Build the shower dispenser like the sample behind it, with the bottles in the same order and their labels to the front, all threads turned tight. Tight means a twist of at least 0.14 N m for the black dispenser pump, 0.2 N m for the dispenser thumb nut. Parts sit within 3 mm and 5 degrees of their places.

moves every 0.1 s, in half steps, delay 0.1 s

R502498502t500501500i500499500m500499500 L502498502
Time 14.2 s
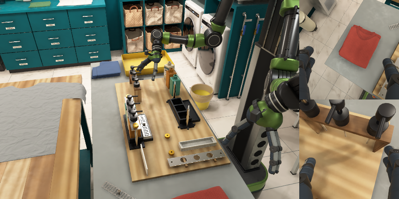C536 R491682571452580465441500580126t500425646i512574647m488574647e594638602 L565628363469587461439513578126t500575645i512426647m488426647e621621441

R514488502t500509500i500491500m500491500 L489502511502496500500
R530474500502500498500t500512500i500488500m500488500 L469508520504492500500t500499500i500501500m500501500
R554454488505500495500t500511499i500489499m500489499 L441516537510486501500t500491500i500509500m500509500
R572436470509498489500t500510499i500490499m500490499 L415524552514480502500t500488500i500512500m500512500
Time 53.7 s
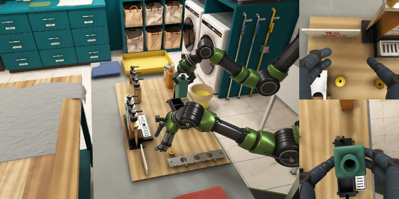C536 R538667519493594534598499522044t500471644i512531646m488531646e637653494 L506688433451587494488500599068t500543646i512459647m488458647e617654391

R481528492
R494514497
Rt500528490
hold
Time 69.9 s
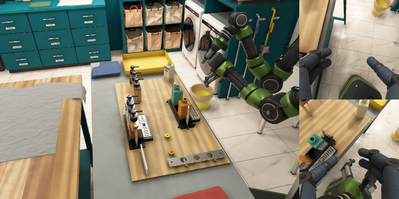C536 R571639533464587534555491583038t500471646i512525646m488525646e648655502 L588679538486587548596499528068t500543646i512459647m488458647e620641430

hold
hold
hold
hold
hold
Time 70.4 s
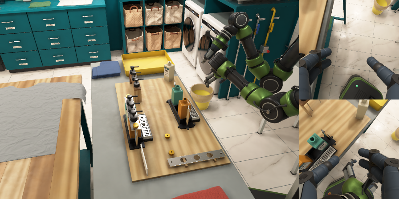C536 R571639533464587534555491583036t500473646i512525646m488525646e648655502 L588679538486587548596500528068t500543646i512459647m488458647e620641430

L500498496
L501498494
hold
hold
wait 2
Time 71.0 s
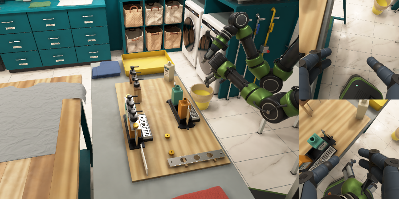C536 R571639533464587534555491583036t500473646i512525646m488525646e648655502 L588679537486587548596500528068t500543646i512459647m488458647e620641430

R502490498e498492500 L500490498e498490502
R502478496e498478500 L500476498e498476502
R502460496e498462502 L500458498e498460502
R502444496e494450503 L502444498e498450504
R502436496e489444505 L502436496e498444504
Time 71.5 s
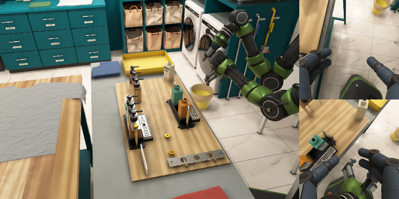C536 R571635533464587534555491583036t500473646i512525646m488525646e648653502 L588675537486587548596500528068t500543646i512459647m488458647e620638430

R502434498e489442505 L502434496e498442504
R500438498e494442503 L502438496e498442502
R500440498e496442502 L502442498e498442502
R500444496e498444500 L502444498e498442502
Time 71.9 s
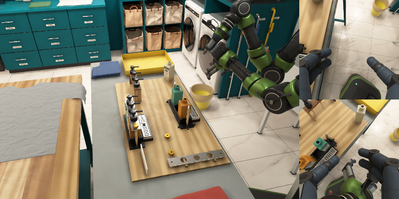C536 R571624533464587534555491583036t500473646i512525646m488525646e647642503 L588664537486587548596500528068t500543646i512459647m488458647e620628430

R502442496e498444500 L502444498e498442502
R502442496e498444500 L502442498e498442502
R502444498e500444500 L502444496e498442502
R502444498e500444500 L502444496e498442502
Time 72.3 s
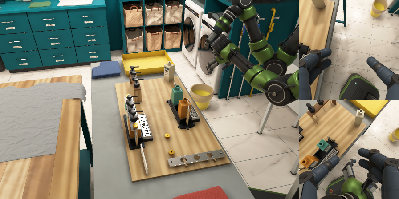C536 R571616533464587534555491583036t500473646i512525646m488525646e647635503 L588656537486587548596500528068t500543646i512459647m488458647e620621430

R502450498e504446498 L500450496e498442502
R502460496e509452495 L500460498e498448500
hold
hold
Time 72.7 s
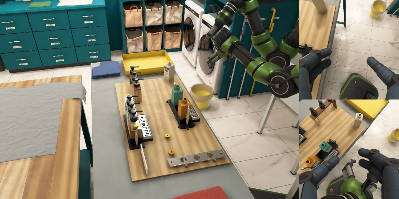C536 R571608533464587534555491583036t500473646i512525646m488525646e648625502 L588649538486587548596500528068t500543646i512459647m488458647e620611430

hold
L502496496
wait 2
B500499500
B501495503
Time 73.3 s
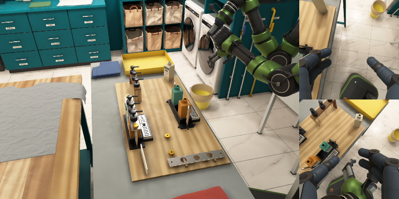C536 R571608533464587534555491583036t500473646i512525646m488525646e648625502 L588648537486587548596500528068t500543646i512459647m488458647e620610430

B503489507
B505481513
B506473517
B508466521
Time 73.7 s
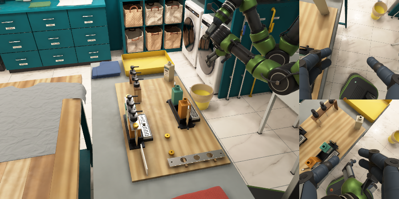C536 R567608536463587533552490585036t500473646i512525646m488525646e646625509 L584648541485587548595500531068t500543646i512459647m488458647e620610436

B510460525
B512455529
B512450532
B513447535
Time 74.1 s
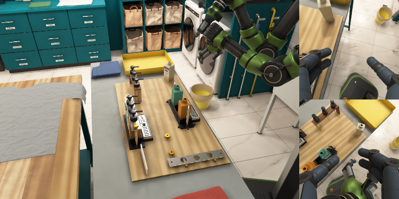C536 R558608547460587529545491589036t500473646i512525646m488525646e638625526 L575648554481587546592500539068t500543646i512459647m488458647e619610451

B515444537
B516443537
B515442537
B515442538
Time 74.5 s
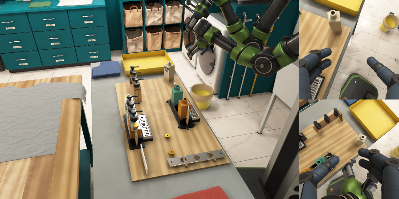C536 R546608557457587525536491593036t500473646i512525646m488525646e630625541 L562648565476587544588500548068t500543646i512459647m488458647e617610465

B515443537
B514445536
B513448533
B512452531
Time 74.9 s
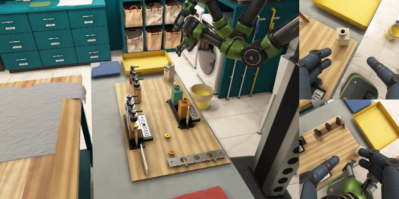C536 R529608568454587520524491597036t500473646i512525646m488525646e613625565 L544648578471587540581500559068t500543646i512459647m488458647e611610488

B511458527
B509464524
B507470520
B506476515
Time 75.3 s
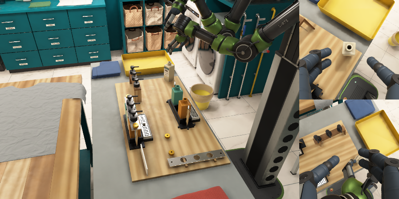C536 R519608573453587516517491598036t500473646i512525646m488525646e604625574 L534649584468587538577500564068t500543646i512459647m488458647e607610497

B504484510
B502492505
hold
R505496495
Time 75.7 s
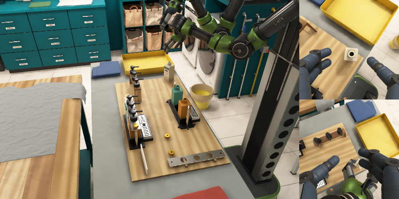C536 R516608575453587515515491598036t500473646i512525646m488525646e599625580 L530649587467587537575500566068t500543646i512459647m488458647e605610503

hold
hold
hold
hold
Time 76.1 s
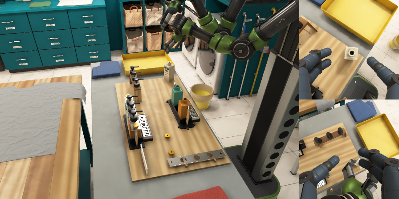C536 R516608575453587515515491598036t500473646i512525646m488525646e599625580 L530648586467587538575500566068t500543646i512459647m488458647e605610503

hold
hold
hold
L506520499
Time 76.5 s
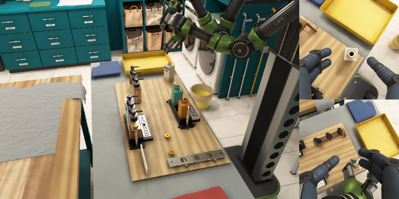C536 R516608575453587515515491598036t500473646i512525646m488525646e599625580 L530648586467587537575500566068t500543646i512459647m488458647e605610503

L506544503
L507576507
L507592509
L507588507500502502500
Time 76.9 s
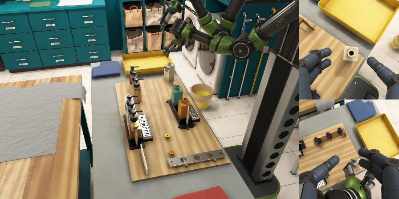C536 R516608575453587515515491598036t500473646i512525646m488525646e599625580 L531656587467587537575500566068t500543646i512459647m488458647e605610503

L508570503
L506542501
L506522499
hold
